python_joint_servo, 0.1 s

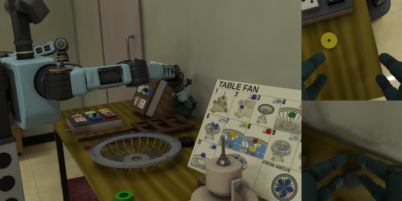R joints 91 14 -107 44 91 -53 115, 725 -146 37, 46 6 -88, 13 -99 0, 12, tips 19 -14 129, 19 13 129, -19 20 131, -19 -20 131. L joints 128 88 -113 116 113 -102 1, 354 346 152, -13 -23 -97, -87 50 0, 78, tips 19 47 131, 19 -47 131, -19 -47 131, -19 47 131. Torso joints 597. Base. Camera -400 -1302 481, 60 77 -23, 78 -63 -6
right.servo_j([1.592, 0.248, -1.867, 0.761, 1.594, -0.932, 2.010])
right.gripper.move(0.012)
right.move_thumb(0.019, -0.014, 0.129)
right.move_index(0.019, 0.013, 0.129)
right.move_middle(-0.019, 0.020, 0.131)
right.move_ring(-0.019, -0.020, 0.131)
left.servo_j([2.227, 1.538, -1.979, 2.019, 1.967, -1.784, 0.025])
left.gripper.move(0.078)
left.move_thumb(0.019, 0.047, 0.131)
left.move_index(0.019, -0.047, 0.131)
left.move_middle(-0.019, -0.047, 0.131)
left.move_ring(-0.019, 0.047, 0.131)
torso.move(0.597)
base.move(0.000, 0.000, 0.000)

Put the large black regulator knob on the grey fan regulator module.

right.servo_j([1.720, 0.413, -1.897, 1.103, 1.613, -0.945, 2.007])
right.gripper.move(0.011)
right.move_middle(-0.019, 0.012, 0.129)
right.move_ring(-0.019, -0.012, 0.129)
left.servo_j([2.228, 1.539, -1.978, 2.022, 1.967, -1.785, 0.026])
left.move_ring(-0.019, 0.046, 0.131)
